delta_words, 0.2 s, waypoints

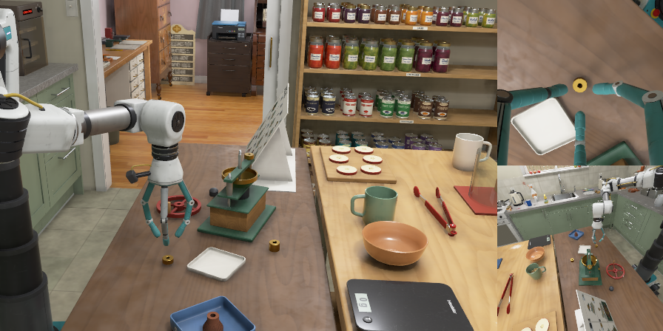R -177 622 1108, -1 100 0, -6 -1 100, 40, tips 0 -26 199, 23 13 200, -23 14 200. Base. Camera 700, 1 37 93, 100 -3 0

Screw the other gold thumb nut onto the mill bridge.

R down 16 ccw 2 close 1t500500500i500500500m501499499 B500500500
